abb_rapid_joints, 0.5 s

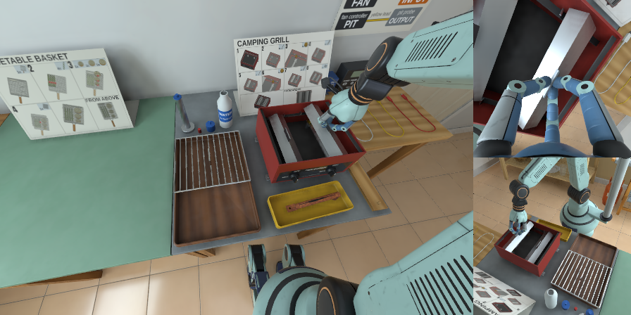R joints 15 1 110 10 43 59, 448 -96 155, 28 0 -96, 17 -98 4, 1, tips 0 -10 146, 7 5 144, -6 5 144. Torso joints 191. Base. Head 0 57. Camera 47 210 576, 54 0 -84, 0 -100 0
MoveAbsJ [14.7,1.3,109.8,10.0,43.5,59.4], vmax, fine, tool0;
g_MoveTo 1.1;
Set_thumb [0.0,-10.1,145.5];
Set_index [6.7,4.6,143.9];
Set_middle [-5.8,4.7,143.8];
Set_torso [190.5];
Set_base [0.0,0.0,0.0];
Set_head [-0.1,57.4];

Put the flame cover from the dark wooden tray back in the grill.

MoveAbsJ [13.0,1.0,111.0,5.9,41.3,63.3], vmax, fine, tool0;
g_MoveTo 0.0;
Set_thumb [0.0,-2.2,141.6];
Set_index [0.6,0.3,139.9];
Set_middle [0.1,-0.1,139.9];
